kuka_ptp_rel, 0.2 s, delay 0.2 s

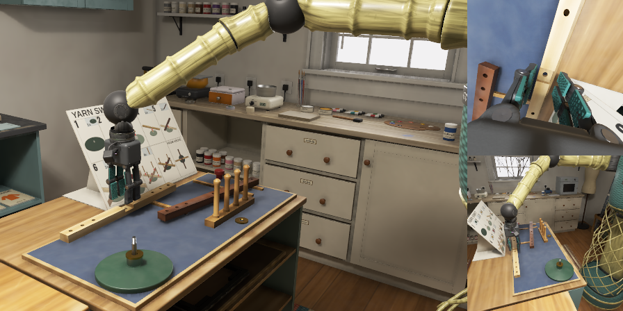R joints 95 17 44 59 -60 -57 -44, 946 -157 73, 0 -3 -100, 96 -27 1, 41. Torso joints 844. Base. Camera 376 867 525, 25 -93 -28, -96 -27 4

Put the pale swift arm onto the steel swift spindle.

PTP_REL {A1 -0.77, A2 -0.30, A3 -0.23, A4 -0.66, A5 0.12, A6 0.52, A7 -0.25}
